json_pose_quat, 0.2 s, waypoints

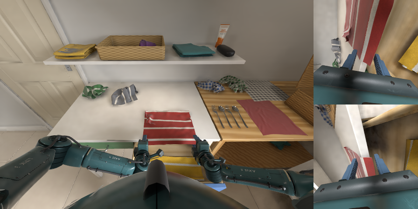R 434 -219 815, 87 1 -50, -50 -1 -87, 48. L 435 66 815, 86 1 -50, -50 -1 -86, 49. Base. Head 0 43. Camera 112 0 1404, 73 0 -68, 0 -100 0
{"right": {"position": [0.434, -0.219, 0.815], "rotation": [0.355, -0.615, 0.609, -0.353], "gripper": 0.048}, "left": {"position": [0.435, 0.066, 0.815], "rotation": [0.355, -0.620, 0.606, -0.350], "gripper": 0.049}, "base": [0.000, 0.000, 0.000], "head": [0.000, 0.750]}

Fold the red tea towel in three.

{"right": {"position": [0.430, -0.218, 0.824], "gripper": 0.041}, "left": {"position": [0.433, 0.066, 0.824], "rotation": [0.353, -0.621, 0.607, -0.349], "gripper": 0.041}, "head": [0.002, 0.748]}
